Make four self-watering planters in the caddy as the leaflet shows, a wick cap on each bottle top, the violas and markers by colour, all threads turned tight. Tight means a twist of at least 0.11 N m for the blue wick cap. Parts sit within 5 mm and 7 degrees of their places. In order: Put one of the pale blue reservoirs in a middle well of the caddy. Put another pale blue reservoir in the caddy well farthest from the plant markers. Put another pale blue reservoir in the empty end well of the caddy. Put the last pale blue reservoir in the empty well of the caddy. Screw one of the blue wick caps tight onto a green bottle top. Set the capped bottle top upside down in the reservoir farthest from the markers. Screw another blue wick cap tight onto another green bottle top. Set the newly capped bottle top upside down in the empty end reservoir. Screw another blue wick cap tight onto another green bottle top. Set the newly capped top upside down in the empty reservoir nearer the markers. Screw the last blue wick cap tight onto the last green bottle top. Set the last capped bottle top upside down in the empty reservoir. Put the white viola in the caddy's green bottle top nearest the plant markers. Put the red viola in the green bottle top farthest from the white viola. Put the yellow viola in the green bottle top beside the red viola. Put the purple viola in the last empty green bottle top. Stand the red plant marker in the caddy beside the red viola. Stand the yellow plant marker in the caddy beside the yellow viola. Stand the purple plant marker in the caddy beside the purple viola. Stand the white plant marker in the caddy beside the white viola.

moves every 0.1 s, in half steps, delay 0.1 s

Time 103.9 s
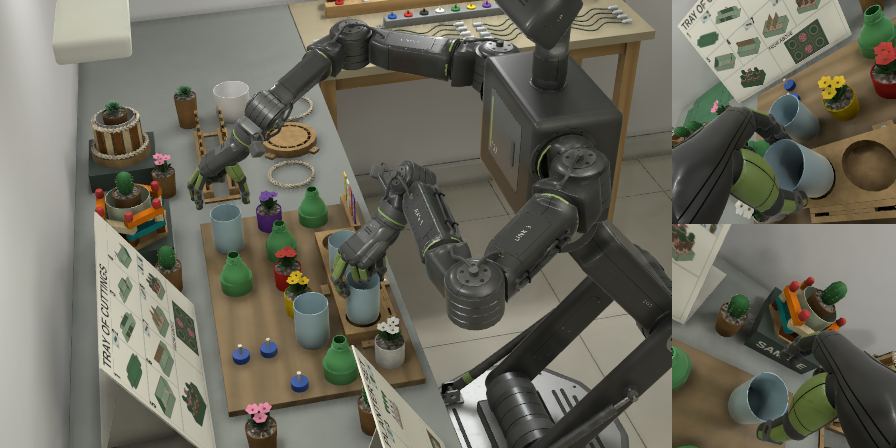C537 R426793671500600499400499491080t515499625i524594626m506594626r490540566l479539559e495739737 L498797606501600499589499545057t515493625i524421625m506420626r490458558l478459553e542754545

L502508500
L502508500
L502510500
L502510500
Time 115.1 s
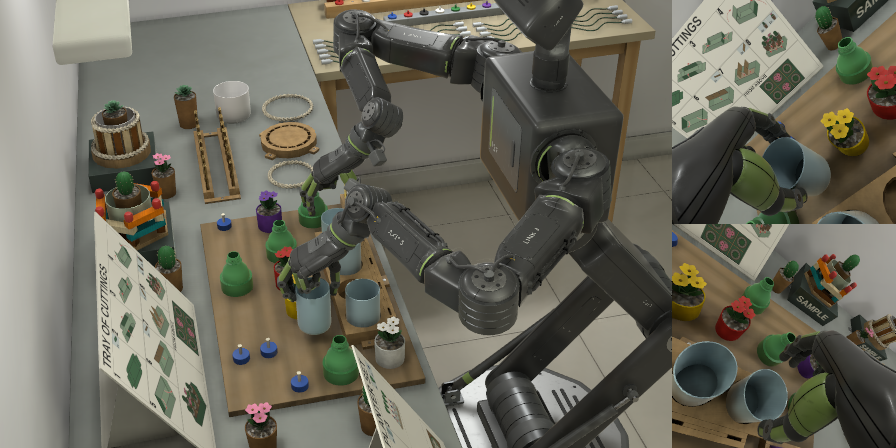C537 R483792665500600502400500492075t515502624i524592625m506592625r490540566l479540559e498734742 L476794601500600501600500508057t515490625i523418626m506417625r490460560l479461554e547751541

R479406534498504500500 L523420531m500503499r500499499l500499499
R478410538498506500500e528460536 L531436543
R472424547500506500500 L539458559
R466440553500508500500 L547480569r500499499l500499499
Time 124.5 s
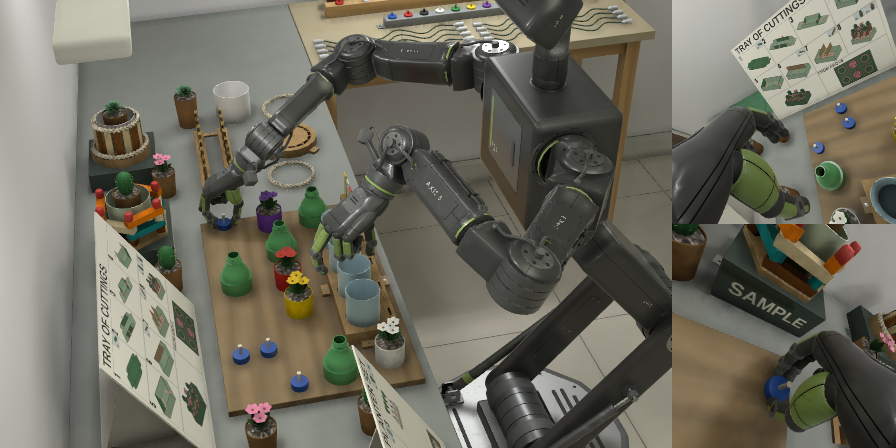C537 R422819690500600500400500505024t516527624i524566625m506566625r490540564l479540557e498751743 L492763582500600500589500545076t515499624i524408626m507408625r490460566l478461559e558736534

R508478500l500500498
R514456501500498500500r500500497l500500498
R520436503500494500500m500489496r500500497l500501498
R530420503500490500500
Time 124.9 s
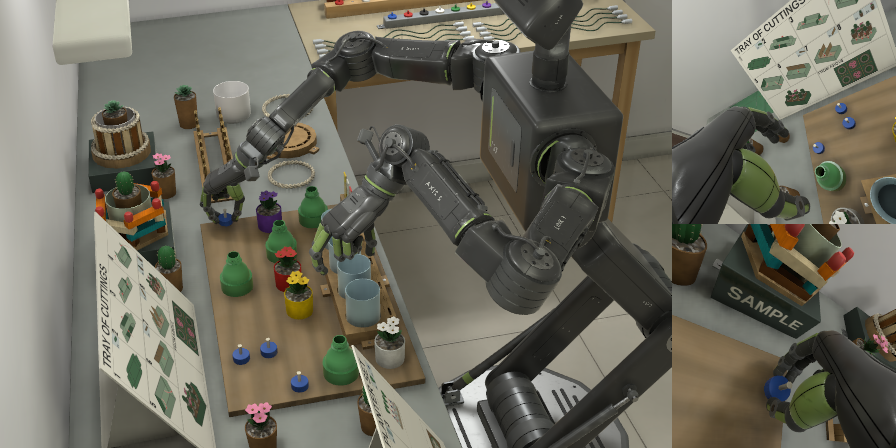C537 R423815690500600500400500504023t516526624i524565625m505565625r490540561l479540555e499749745 L492763582500600500589500545076t515499624i524408626m507408625r490460566l478461559e558736534

R538412503500488500500t501524492r500501497l500501498
R550420504498486500500
R563438505499482498500
R577460507500476498500r499501499l500501498
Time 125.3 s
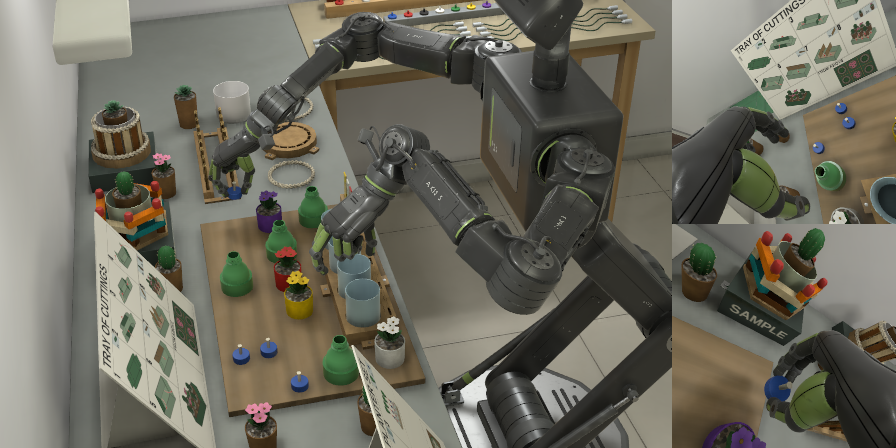C537 R431797691499600500400499495023t515527624i524565625m505565625r490541557l478541552e503741753 L492763582500600500589500545076t515499624i524408626m507408625r490460566l478461559e558736534

R591480508500472498500
R600496511500470498500
R604504512500468500500r500502499
R598512510498470500500
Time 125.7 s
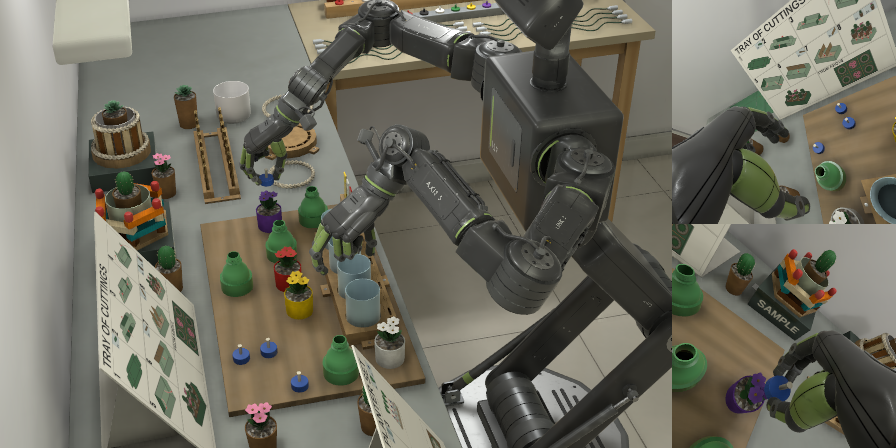C537 R450792692500600500403500476023t515527624i524565625m505565625r490542556l478542551e512740765 L492763582500600500589500545076t515499624i524408626m507408625r490460566l478461559e558736534

R587516507499474498500
R567516504500480498500
R543514502500488498500
R522510501500494498500
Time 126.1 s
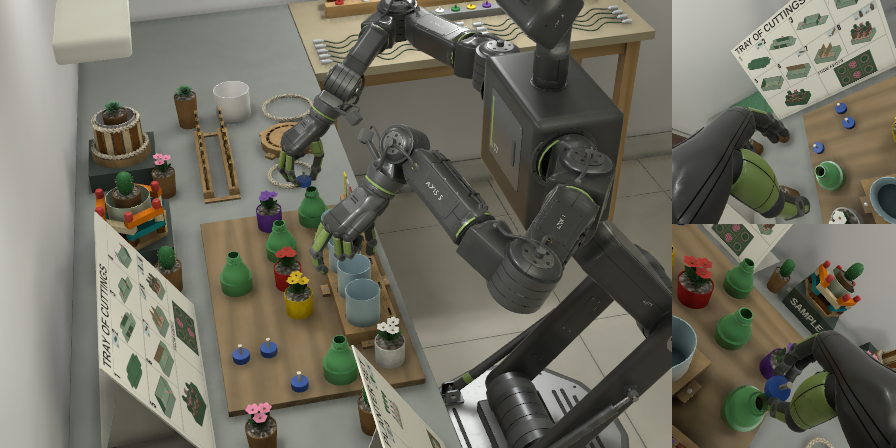C537 R468795694499600500410499457023t515527624i524565625m505565625r490543556l478542550e522742775 L492763582500600500589500545076t515499624i524408626m507408625r490460566l478461559e558736534

hold
hold
hold
R502500500
R501504502
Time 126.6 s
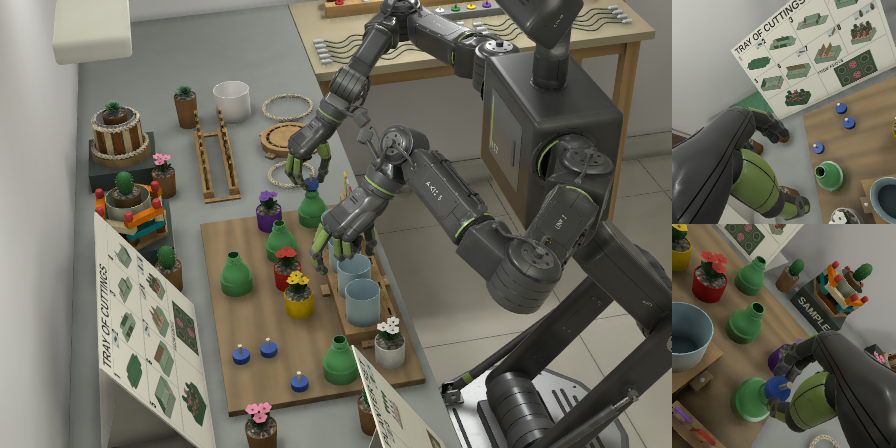C537 R471797694500600500411500455023t515527624i524565625m505565625r490543556l478542550e524742776 L492763582500600500589500545076t515499624i524408626m507408625r490460566l478461559e558736534

R501508504
R501508504e504498501
R502508500e500496500
R500508498
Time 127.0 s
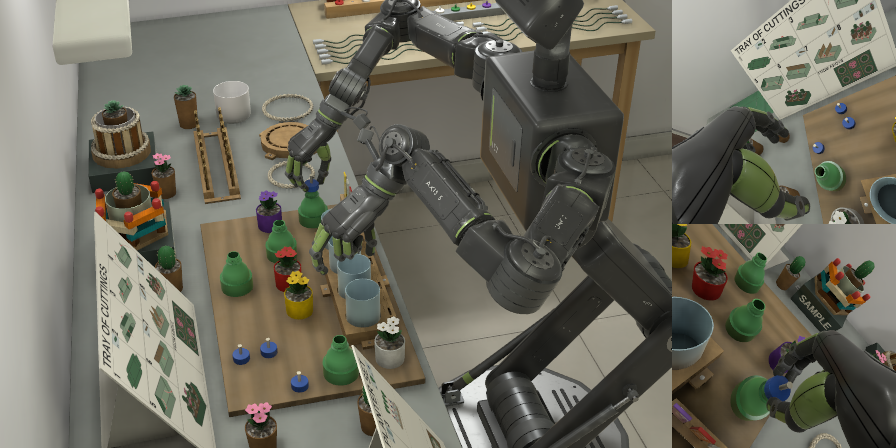C537 R471799695500600500411500455023t515527624i524565625m505565625r490543556l478542550e524742776 L492763582500600500589500545076t515499624i524408626m507408625r490460566l478461559e558736534

R500506498
R502502500
hold
hold
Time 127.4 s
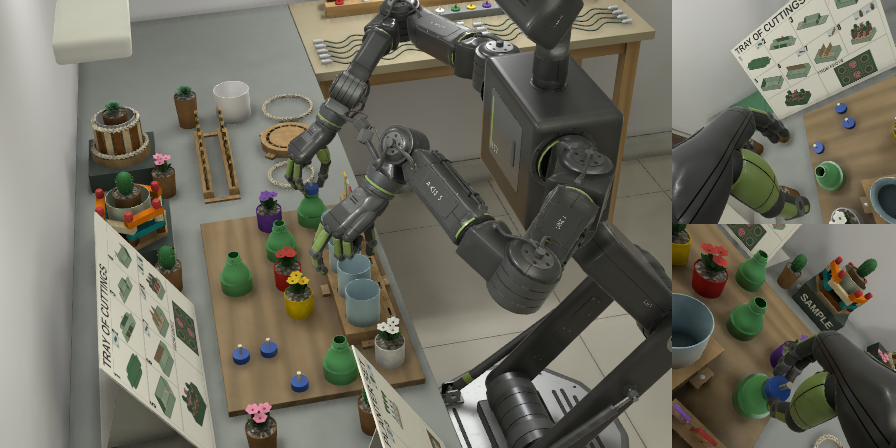C537 R471800695500600500411500455023t515527624i524565625m505565625r490543556l478542550e524742776 L492763582500600500589500545076t515499624i524408626m507408625r490460566l478461559e558736534

hold
R502500500
R502506500
R502510500
R504512501t500523493
